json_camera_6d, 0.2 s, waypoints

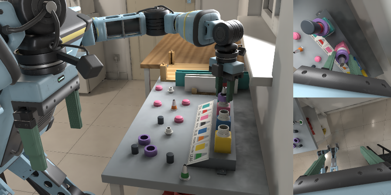R -142 68 466, 5 91 41, -23 41 -88, 110. L 258 -7 955, 5 91 40, 46 33 -82, 39. Base. Camera 515, -5 -91 -41
{"right": {"position": [-0.142, 0.068, 0.466], "rotation": [0.972, 0.044, -0.229, -0.227, 0.409, -0.884], "gripper": 0.110}, "left": {"position": [0.258, -0.007, 0.955], "rotation": [0.885, -0.228, 0.405, 0.462, 0.333, -0.822], "gripper": 0.039}, "base": [0.000, 0.000, 0.000]}

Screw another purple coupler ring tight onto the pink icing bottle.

{"right": {"position": [-0.143, 0.068, 0.467], "rotation": [0.972, 0.045, -0.229, -0.227, 0.409, -0.884], "gripper": 0.110}, "left": {"position": [0.258, -0.005, 0.956], "rotation": [0.925, 0.107, -0.365, -0.377, 0.383, -0.843], "gripper": 0.033}, "base": [-0.001, 0.000, 0.000]}
